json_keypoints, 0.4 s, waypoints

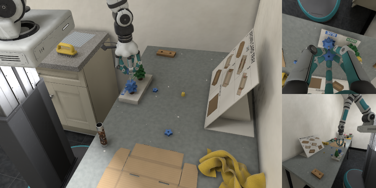R 385 196 959, 0 0 -100, 71 70 0, 24, tips 0 -20 146, 19 -7 146, 12 16 146, -11 16 146, -19 -6 146. Base. Camera 670 -678 1568, -20 74 -64, 98 21 -7
{"arm": {"points": [385.3, 195.9, 1079.4, 369.5, 181.0, 959.4, 400.5, 211.7, 959.5], "thumb": [0.0, -20.2, 146.0], "index": [18.8, -6.7, 146.2], "middle": [11.9, 15.6, 146.1], "ring": [-11.4, 15.9, 145.8], "little": [-18.8, -6.4, 145.9]}, "base": [0.0, 0.0, 0.000]}

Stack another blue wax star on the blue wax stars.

{"arm": {"points": [385.0, 195.4, 1037.5, 374.6, 185.8, 917.4, 395.0, 206.0, 917.5], "thumb": [0.0, -16.9, 144.7], "index": [12.8, -5.3, 143.2], "middle": [8.5, 10.7, 143.2], "ring": [-8.3, 10.9, 143.2], "little": [-12.7, -4.0, 142.4]}}
